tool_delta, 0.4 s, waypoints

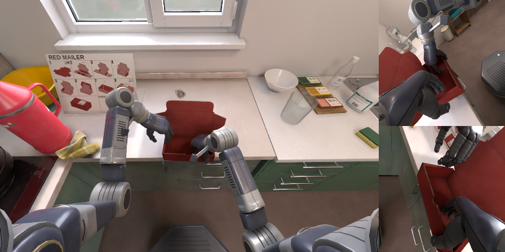R 50 644 339, 11 99 -8, -60 13 79, 63, tips 16 8 124, 19 87 125, 4 84 125, -12 80 122, -27 82 109. L -121 570 369, -5 100 0, -100 -5 2, 30, tips 15 -24 124, 21 -69 126, 4 -69 125, -12 -69 121, -27 -71 109. Base. Head 0 52. Camera 1467, 0 79 61, 100 0 0

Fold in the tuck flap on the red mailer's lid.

R506482439504502505504t499498500i502501500m500504500r500508500l500505500 L491475520499505504508t500505500i500495500m500495500r499494500l500495500 B500500500
